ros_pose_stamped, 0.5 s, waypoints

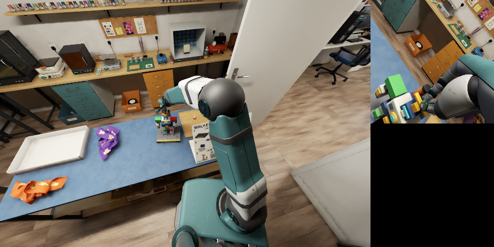R 537 387 1079, 0 -2 -100, 78 63 -1, 0, tips 15 39 124, 17 51 125, 6 44 74. Base. Head 7 53. Camera 13 183 1686, 59 8 -80, 13 -99 0
pose: {position: {x: 0.5368, y: 0.3872, z: 1.0785}, orientation: {x: 0.431, y: 0.902, z: -0.007, w: 0.005}}
gripper: {position: 0.0000}
thumb: {thumb_x: 0.0151, thumb_y: 0.0394, thumb_z: 0.1243}
index: {index_x: 0.0167, index_y: 0.0513, index_z: 0.1252}
middle: {middle_x: 0.0058, middle_y: 0.0438, middle_z: 0.0739}
base: {forward: 0.0000, left: 0.0000, turn_left: 0.000}
head: {pan: 0.128, tilt: 0.933}

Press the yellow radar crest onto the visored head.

pose: {position: {x: 0.5362, y: 0.3862, z: 1.0572}, orientation: {x: 0.432, y: 0.902, z: -0.007, w: 0.005}}
thumb: {thumb_x: 0.0161, thumb_y: 0.0433, thumb_z: 0.1228}
index: {index_x: 0.0177, index_y: 0.0469, index_z: 0.1236}
middle: {middle_x: 0.0065, middle_y: 0.0438, middle_z: 0.0687}
base: {forward: 0.0002, left: 0.0000, turn_left: -0.001}
head: {pan: 0.130, tilt: 0.933}
